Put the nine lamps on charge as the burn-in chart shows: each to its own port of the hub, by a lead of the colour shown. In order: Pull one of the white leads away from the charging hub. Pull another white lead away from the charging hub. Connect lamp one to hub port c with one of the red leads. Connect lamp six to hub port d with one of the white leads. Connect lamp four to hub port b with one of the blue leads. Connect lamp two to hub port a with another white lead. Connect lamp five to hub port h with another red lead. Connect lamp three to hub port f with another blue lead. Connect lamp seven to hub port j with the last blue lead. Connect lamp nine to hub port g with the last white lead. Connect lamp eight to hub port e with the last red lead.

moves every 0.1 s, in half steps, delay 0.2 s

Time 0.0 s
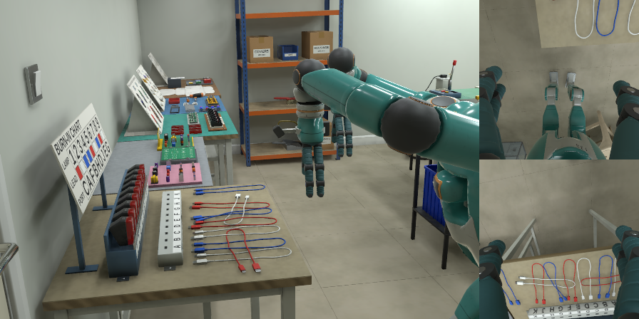C517 R569595588501600500502500400126t500425646i512574647m488574647e593560654 L538593516500600501499499600126t500575645i512426647m488426647e571549450

hold
R500494500 L500492500
R502478499501500502500e499488498 L502478499501500502500e499496502
R502460499e501474498 L502460499e499488504
R502448499501500502500e503462495 L502446501501500502500e504472507
R502448499e505458497 L502446501e506462509
R501458502e510462497 L502456499499500502500e512464507
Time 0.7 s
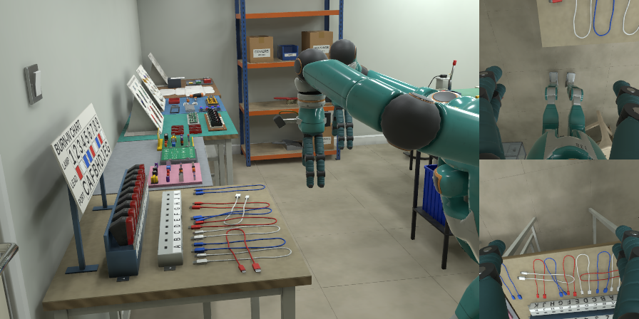C517 R570589588499600500502500400126t500425646i512574647m488574647e593557654 L539588516499600501499499600126t500575645i512426647m488426647e571547450

R501460502501500502500e512460499 L502460499e512464507
R502458499e516456498 L500458500e517460508
R502460499e518454497 L500458500e519458509
R500462500e520454497 L500462500e522458511
R500468500499500498500e519460495 L500470500e524464512
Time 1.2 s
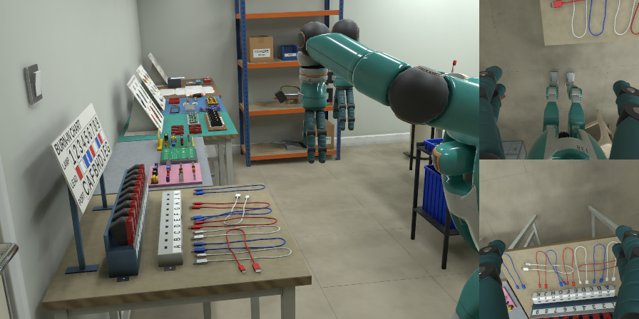C517 R570576588498600500502500400126t500425646i512574647m488574647e596545652 L539574516497600500499500600126t500575645i512426647m488426647e574537452

R498478499e521466492 L498482501501500498500e527468516
R494494500499500496500e517480493 L496498499501500496500e521484515
R494508502 L494514500
R496512501 L496516499499500498500
hold
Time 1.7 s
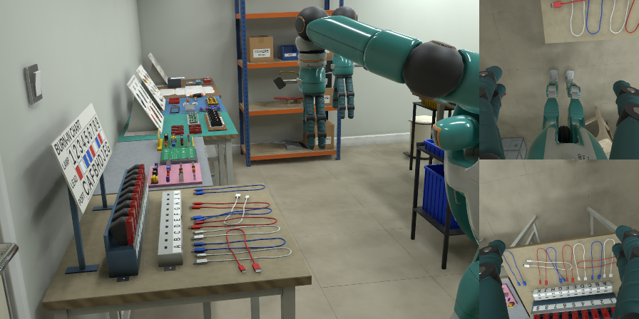C517 R570569588500600500502500400126t500425646i512574647m488574647e601535651 L539567516499600501499499600126t500575645i512426647m488426647e581527456

R502492499501500502500
hold
hold
hold
hold
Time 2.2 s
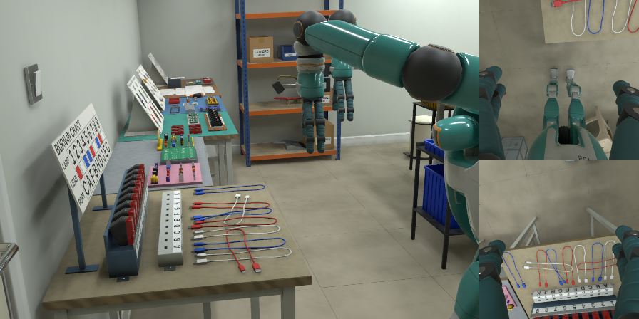C517 R569570588501600500502500400126t500425646i512574647m488574647e601536651 L538569516499600501499499600126t500575645i512426647m488426647e580529456

hold
hold
hold
R500498500
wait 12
L501500502502500499500
L503504503504498499500
